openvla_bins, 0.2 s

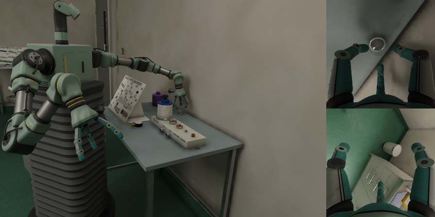R -222 130 766, 45 89 7, 46 -17 -87, 142, tips 0 -82 147, 71 41 147, -71 41 147. L 142 -20 1737, 14 91 38, 3 -39 92, 63, tips 0 39 146, 34 -20 146, -34 -20 146. Base. Camera 547, 5 -96 -29

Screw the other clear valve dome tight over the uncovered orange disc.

128 128 128 128 128 128 255 128 128 128 128 128 128 128 128 128 127 141 132 128 128 128 112 128 128 128 128 128 128 128 128 128 128 128 128
